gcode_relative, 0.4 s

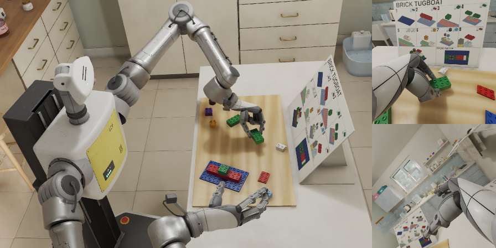R 634 -177 343, 23 96 -14, 97 -21 15, 104, tips 9 -10 133, 25 112 135, 7 113 135, -11 113 131. L 585 301 76, 30 -41 -86, -80 -60 1, 14, tips 15 -28 134, 17 -69 135, 7 -48 71, -11 -44 62. Camera 791 -843 1216, -29 68 -68, 95 29 -11

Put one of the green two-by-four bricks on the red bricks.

T1 G91 G1 X0.5 Y-0.3 Z-0.3
T2 G91 G1 X-15.9 Y-70.9 Z11.8 A0.2 B0.1 C15.7 S0.0
T2 M100 (middle) 0.0 -1.0 -2.0
T2 M100 (ring) 0.0 -2.1 -0.7
